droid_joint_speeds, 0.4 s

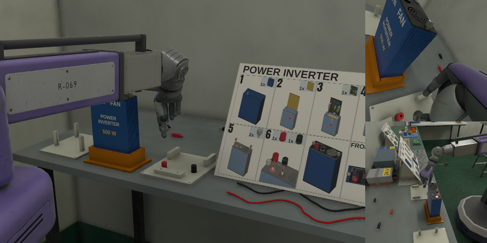R joints 20 85 131 27 -57 -49, 723 -158 111, 0 0 -100, 94 34 0, 13, tips 15 25 122, 15 70 123, 7 36 86, -9 31 78, -18 32 70. Torso joints 628. Base. Camera -546 -453 535, 94 18 -29, 18 -98 -2

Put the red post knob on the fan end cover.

[0.10, -0.10, 0.075, 0.30, -0.32, -0.79, 0.86, 0.000, 0.000, 0.000, 0.000, 0.000, 0.000, 0.000, 0.000, 0.000, 0.000, 0.000, 0.000, 0.000, 0.000, 0.000, 0.000, 0.000, 0.000, 0.000]
